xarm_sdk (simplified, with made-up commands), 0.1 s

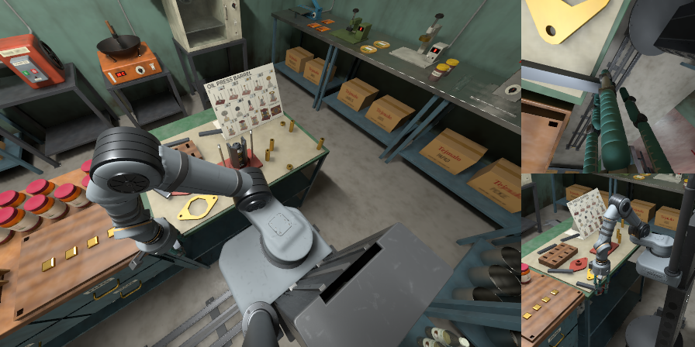R 293 323 15, 0 1 -100, -36 -93 -1, 49. Base. Camera -1 130 746, 46 -31 -83, -56 -83 0
arm.set_servo_cartesian([293.1, 323.3, 14.7, -179.4, 0.3, -20.9])
arm.set_gripper_position(327)
base.move(0.0, 0.0, 0.0)

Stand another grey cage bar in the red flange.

arm.set_servo_cartesian([293.1, 323.3, 9.7, -179.3, 0.2, -20.9])
base.move(0.0, 0.1, 0.0)
